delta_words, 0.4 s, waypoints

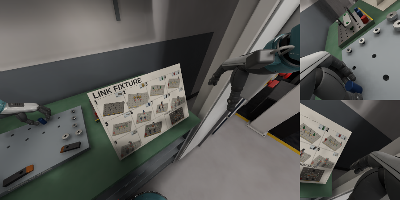R 217 198 237, 0 100 0, 3 0 100, 96, tips 15 -12 123, 21 106 124, 4 106 125. L -553 430 296, 0 100 0, -67 0 -74, 29, tips 15 -25 125, 21 -68 126, 4 -69 125. Base. Camera 476, 0 69 72, 100 0 0

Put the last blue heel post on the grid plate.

R right 0 L right 0 tipaway 0 close 11t500494500i500506500m500504501 B500500500
